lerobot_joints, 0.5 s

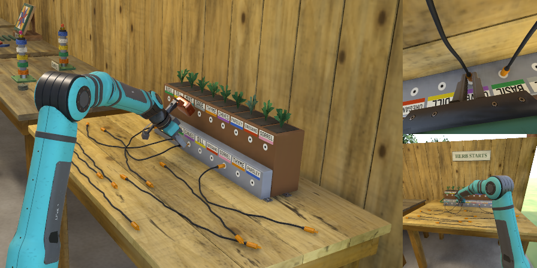R joints -45 16 95 -38 41 61, 731 537 870, 65 7 -76, -11 99 0, 12. Base. Camera -50 -1141 1547, 43 84 -32, 90 -44 5
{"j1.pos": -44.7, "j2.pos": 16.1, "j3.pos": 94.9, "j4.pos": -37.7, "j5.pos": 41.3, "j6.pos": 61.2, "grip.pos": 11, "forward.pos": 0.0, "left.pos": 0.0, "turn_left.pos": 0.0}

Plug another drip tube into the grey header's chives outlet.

{"j1.pos": -43.9, "j2.pos": 17.4, "j3.pos": 94.0, "j4.pos": -39.9, "j5.pos": 40.0, "j6.pos": 62.5, "grip.pos": 0, "forward.pos": -0.4, "left.pos": 0.0, "turn_left.pos": 0.1}
